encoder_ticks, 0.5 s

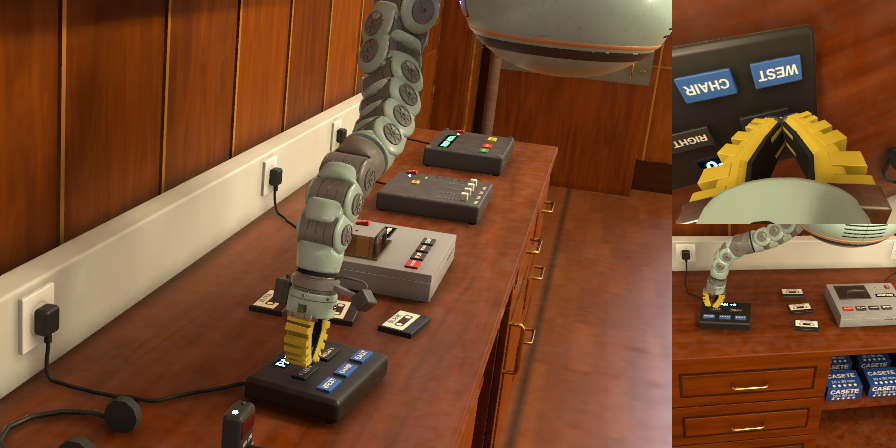R joints -47 7 -20 10 -38 -20 87, 282 375 72, 3 20 -98, 14 97 20, 0. Torso joints 826. Camera -73 1672 659, 23 -93 -28, -96 -27 9
1509,2127,1825,2159,1610,1825,3034,0,826

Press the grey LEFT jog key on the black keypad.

1504,2150,1846,2118,1628,1858,3107,0,826
